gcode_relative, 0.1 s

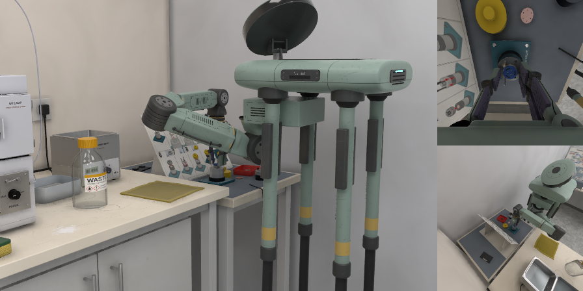R 471 -110 89, 0 0 -100, -100 3 0, 37. Base. Camera -638 1530 477, 55 -82 -16, -83 -56 0

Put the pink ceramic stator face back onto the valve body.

G91 G1 X-1.4 Y-3.4 Z13.1 A0.0 B0.0 C0.0 S39.5
